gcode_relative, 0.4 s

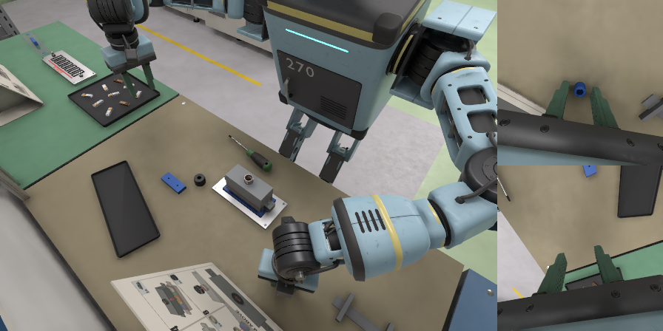R 453 -333 1072, 1 0 -100, 99 -16 1, 44. L 559 239 872, -1 0 -100, -42 91 0, 34. Base. Camera 731 288 1504, -47 -41 -78, -65 76 -1

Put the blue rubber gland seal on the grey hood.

T2 G91 G1 X0.6 Y0.1 Z-0.8 A0.0 B0.1 C0.0 S12.7
